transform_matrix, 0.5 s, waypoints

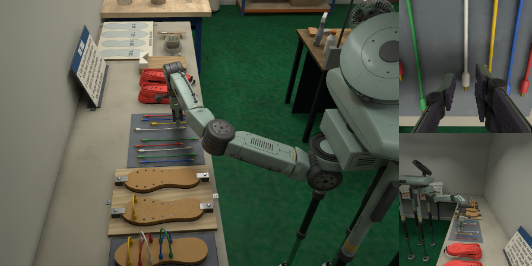R 681 -432 52, -6 0 -100, -1 -100 0, 24. Base. Camera 736 752 1027, -9 -74 -66, -99 10 3
matrix: 0.998 -0.014 -0.062 0.681 -0.014 -1.000 0.000 -0.432 -0.062 0.001 -0.998 0.052; gripper: 0.024
base: 0.000 0.000 0.000

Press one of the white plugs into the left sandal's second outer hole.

matrix: 0.998 -0.014 -0.061 0.681 -0.014 -1.000 -0.001 -0.432 -0.061 0.002 -0.998 0.026
